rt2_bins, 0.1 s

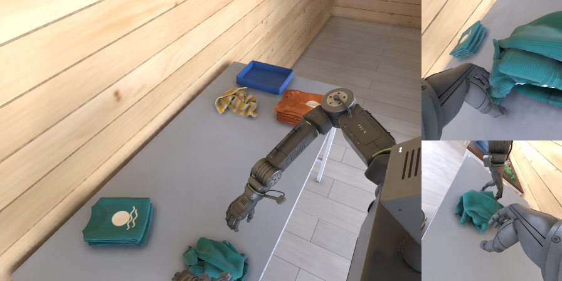R 433 -124 103, 0 1 -100, 42 91 1, 40, tips 12 13 105, 18 65 105, 3 66 105, -11 66 103, -23 68 92. L 494 103 16, 0 0 -100, -96 27 0, 66, tips 13 0 104, 18 -78 106, 3 -78 105, -10 -79 102, -23 -78 90. Base. Camera 214 369 981, 40 -61 -68, -86 -51 -5

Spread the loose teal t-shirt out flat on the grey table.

0 128 128 128 128 128 128 129 128 128 128 128 128 128 128 128 128 128 128 128 128 128 128 128 128 128 128 128 128 47 128 128 128 128 128 128 128 128 128 128 128 128 128 128 128 128 128 128
